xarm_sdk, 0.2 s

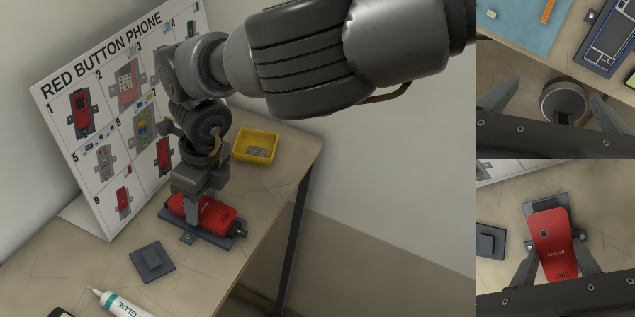R 561 -284 42, 0 0 -100, -24 -97 0, 53. L 570 225 117, 0 0 -100, 0 -100 0, 110. Base. Camera 386 209 654, 17 -71 -69, -96 -26 4
right.set_servo_cartesian([561.3, -283.5, 42.0, 179.8, -0.3, -13.7])
right.set_gripper_position(407)
left.set_servo_cartesian([570.5, 225.3, 117.2, 180.0, 0.0, 0.0])
left.set_gripper_position(850)
base.move(0.0, 0.0, 0.0)

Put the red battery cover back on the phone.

right.set_servo_cartesian([560.6, -283.1, 40.1, 179.7, -0.4, -13.6])
right.set_gripper_position(339)
left.set_servo_cartesian([570.5, 225.1, 117.1, 180.0, 0.0, 0.0])
base.move(0.2, 0.0, 0.0)
